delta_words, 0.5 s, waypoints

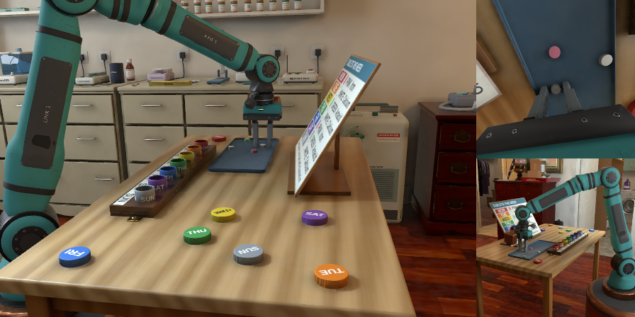R 67 312 1323, 0 100 0, -97 0 24, 30. Camera 1091, -1 26 96, 100 3 0

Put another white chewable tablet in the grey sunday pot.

R down 1 tipaway 0 close 10
